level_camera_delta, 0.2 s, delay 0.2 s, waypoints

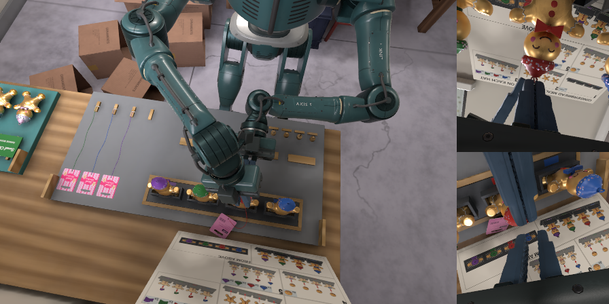R 35 567 94, 26 92 -29, 94 -31 -16, 13. L 44 579 132, -17 18 -97, 99 1 -17, 1. Base. Camera 746, 0 94 35, 100 -1 0

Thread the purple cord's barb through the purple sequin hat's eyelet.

R472445500500500500500 L502499510501500499499 B500501500
